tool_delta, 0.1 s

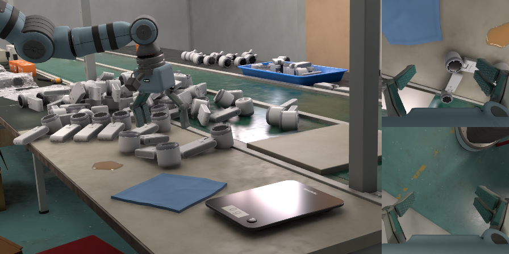R -345 264 507, 0 100 0, 29 0 96, 120. L -80 303 1314, 12 99 9, -78 4 63, 120. Camera 1163, -1 23 97, 100 6 0

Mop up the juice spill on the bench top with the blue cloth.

R500500500500500500500 L545443505495496494500
